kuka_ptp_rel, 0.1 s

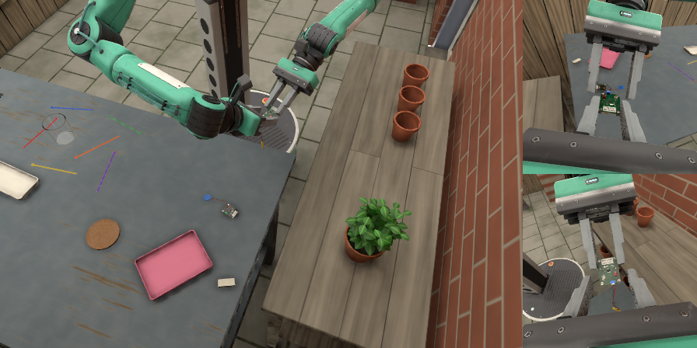R joints 32 52 -36 85 113 -81 90, 565 -299 225, -8 81 -57, 98 16 9, 50. L joints 51 5 -75 83 -122 33 -15, 558 -262 227, 20 -86 -48, -98 -18 -9, 29. Torso joints 822. Camera 1060 -678 902, -44 33 -84, 59 80 0

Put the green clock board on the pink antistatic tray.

L: GRIP(18.9)
